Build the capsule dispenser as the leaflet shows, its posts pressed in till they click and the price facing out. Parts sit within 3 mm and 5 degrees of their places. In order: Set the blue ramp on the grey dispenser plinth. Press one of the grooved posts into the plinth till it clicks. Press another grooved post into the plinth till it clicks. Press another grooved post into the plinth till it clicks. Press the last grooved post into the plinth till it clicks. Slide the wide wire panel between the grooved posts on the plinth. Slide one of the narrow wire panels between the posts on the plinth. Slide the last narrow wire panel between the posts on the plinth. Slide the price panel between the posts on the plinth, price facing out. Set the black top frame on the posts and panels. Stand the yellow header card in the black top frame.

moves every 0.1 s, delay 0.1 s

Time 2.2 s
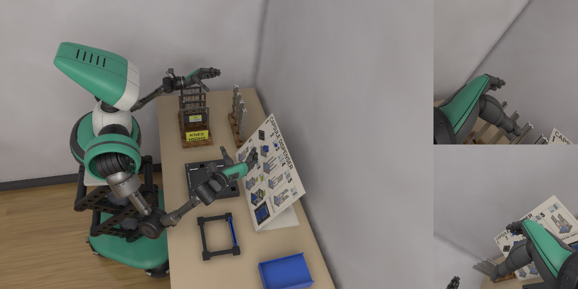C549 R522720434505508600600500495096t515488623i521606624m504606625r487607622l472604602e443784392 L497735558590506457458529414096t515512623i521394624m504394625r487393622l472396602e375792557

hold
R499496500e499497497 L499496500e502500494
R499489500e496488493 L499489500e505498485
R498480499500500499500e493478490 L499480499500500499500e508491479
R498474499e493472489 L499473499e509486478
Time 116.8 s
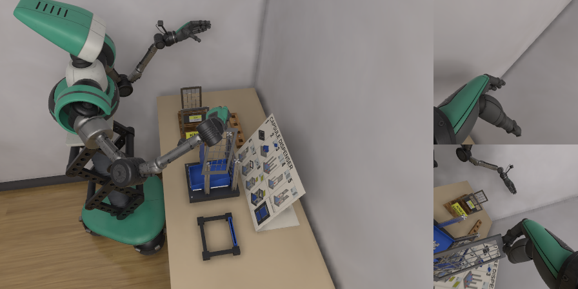C549 R507697440544583533476475594000t511550619i520537619m506553625r490543556l478542551e430712401 L485696602593497463465529411096t515512623i521394624m504394625r487393622l472396602e376768584

R500503500t512538470i496488492
R500505500t512538470
R500506500i496487491m497471480
R500506500
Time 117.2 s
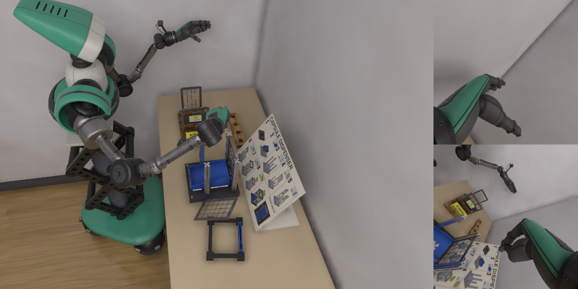C549 R508699440544583533477475594000t511551619i520538620m506554626r490543556l478542551e429713400 L485696602593497463465529411096t515512623i521394624m504394625r487393622l472396602e376768584

R500506500
Rt511536473i496488492m497472481r500501499l500500499
R500502500t510530479i498491495m497476485r499501498l500501498
Rt509523484i500494497m497480488
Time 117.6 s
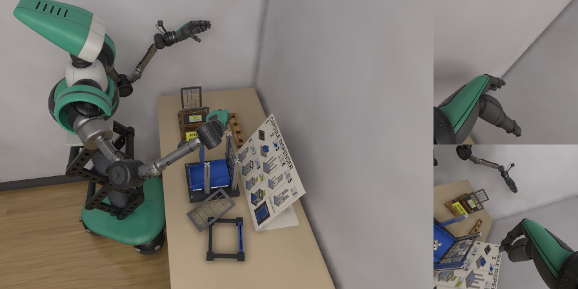C549 R508701440544583533477475594000t511551619i520538620m506554626r490544555l478542550e429713400 L485696602593497463465529411096t515512623i521394624m504394625r487393622l472396602e376768584

Rt508517489i500496498m497484491r500501498l500501498
Rt507509494i503498500m497487494r500501498l500501498
Rt507502499i506503502m495492497r500501498
Rt505494501i507507503m496496499l500501499
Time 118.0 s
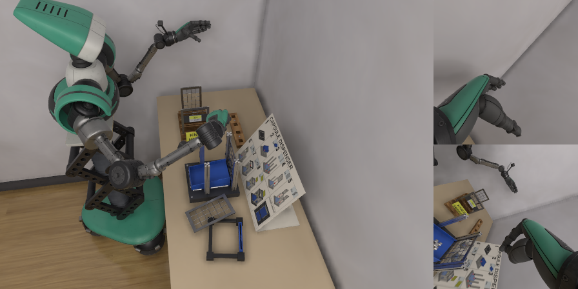C549 R508701440544583533477475594000t511549618i521541622m507555627r490544553l477544548e429714400 L485696602593497463465529411096t515512623i521394624m504394625r487393622l472396602e376768584

Rt504491502i504507503m500498500r500500501l501499502
Rt503493502r500499503l501497504
Ri503506502r500498505l501497505
Rm500499499r500498505l501498504
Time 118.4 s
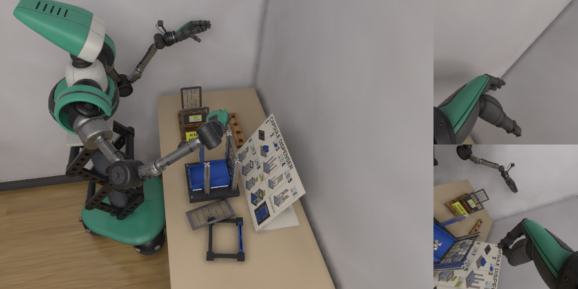C549 R508701440544583533477475594000t514542620i526547625m505553627r490543555l478542550e429713400 L485696602593497463465529411096t515512623i521394624m504394625r487393622l472396602e376768584

Rt503518492i498492497m499489494r500499504l501499504
Rt507537477i496484492m498479486r500500501l501500502
Rt509540471i495481490m499478484r500501498l500501499
Rt506530479i497484492m499483488 B499498500
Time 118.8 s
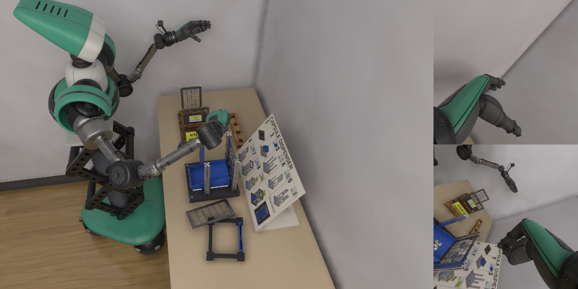C549 R508701440544583533477475594000t514548619i522546624m505549624r490542560l479541554e429713400 L485696602593497463465529411096t515512623i521394624m504394625r487393622l472396602e376768584

Rt506524484i502487494m498487492r500501497l500501498 B498493500
Rt505517488i501490495m498491495l500501498 B497487500
Rt504509493i507496498m497494497r500501498l500501498 B496481500
Rt504502498i509502501m499497499r499501498l500501498 B495475500
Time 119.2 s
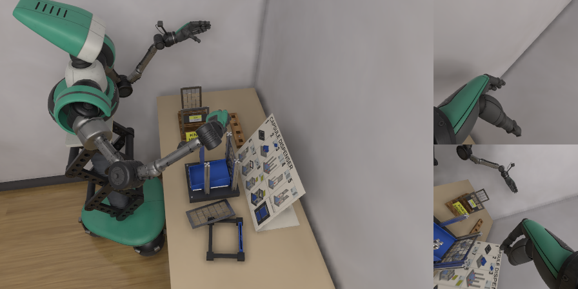C549 R507701437544584533477475594000t509546618i518543623m502551625r490543556l478542551e429713395 L484696599593497463465528411096t515512623i521394624m504394625r487393622l472396602e376768580

Rt503494501i509507503m504501501r499501498l500501498 B494470500
Rt501492502i505508503m503501501r500500499l501500500 B493465500
Rr500499502l501498502 B491461500
Rt502514495i498493497m500492495r500498504l501498504 B490457500
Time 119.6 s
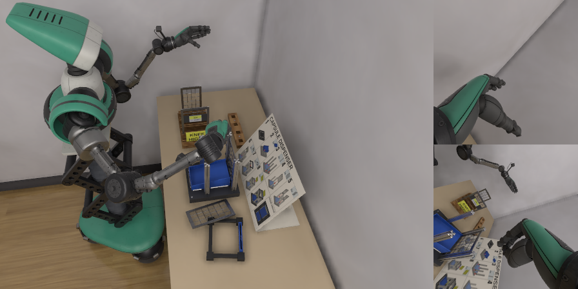C549 R507701423544584533477475594000t513541618i527549625m505552626r490543555l478543550e428713381 L484696585593497463465528411096t515512623i521394624m504394625r487393622l472396602e376768565

Rt501489503i500503501m501500501r500497511l501497510 B490454500
Rt500490504 B489451500
Rt500491503i502506502m501502501 B489449500
R500500500t500497502i500502501l500500501 B488447500
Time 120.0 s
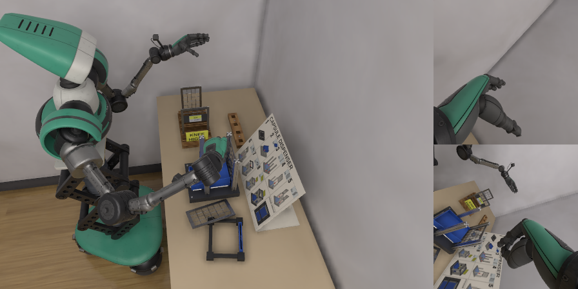C549 R506701403544583533477475594002t513534621i527550626m506552627r490540565l479539559e427713361 L483696565593497463465528411096t515512623i521394624m504394625r487393622l472396602e375768545

Rt501499501i499500500m500500499 B488446500
Ri498500500 B488446500
Rt501501501i499500500m500499500 B488446500
Ri499500500m500499500 B488446500
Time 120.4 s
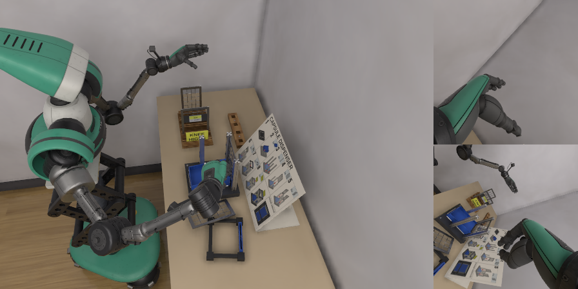C549 R505701380544583533477475594003t514533622i525550626m506552626r490540566l479539560e427714338 L482696542593497463465529411096t515512623i521394624m504394625r487393622l472396602e374768522

B488448500
Rt501502500 B489450500
Rt501502501 B490453500
Rt501503501i499500500m500499499 B491456500
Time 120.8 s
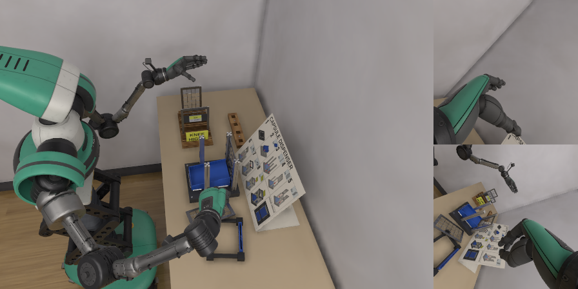C549 R504701358544583533477475594001t515534623i525550626m506551626r490540566l479539560e426714316 L481696520593497463465529411096t515512623i521394624m504394625r487393622l472396602e373768501

Rt500503501 B491460500
Rt500504501 B492464500
Rt500505500 B493469500
Rt500506500 B494474500
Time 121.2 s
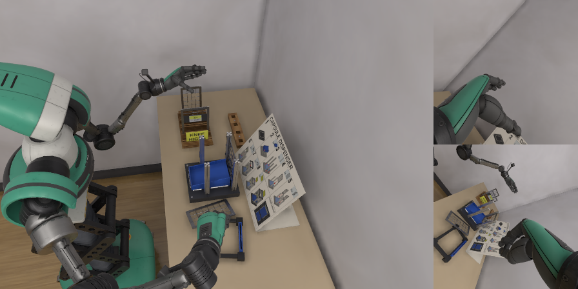C549 R504701342544583533477475594000t515538625i524550626m506550625r490540566l479539560e425714301 L481696503593497463465529411096t515512623i521394624m504394625r487393622l472396602e373768485

Rt502521491i497490495m499491495r500500499l500500499 B495480500
Rt504533483i495484492m499485491r500500497l501500497 B497485500
Rt504530484 B498491500
Rt504526486i496487494m500488493r500500497l501501497
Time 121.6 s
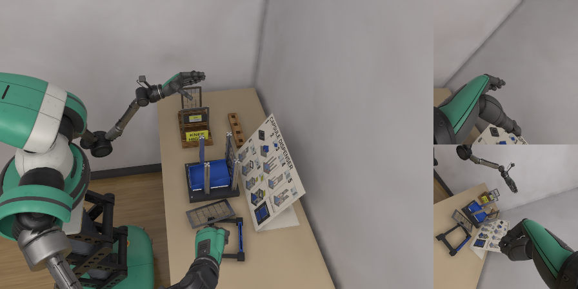C549 R504701334544583533477475594000t515546623i525548625m505548624r490540564l479539558e425714294 L481696495593497463465529411096t515512623i521394624m504394625r487393622l472396602e372768478

Rt502515492i496492496m500494496r500500497l501501497
Rt500506497i497496499m500498499r500500497
Rt499497500i499500500m500502501r500500497l500500498
Rt499496500i499500500m500503501r500501497l500500498
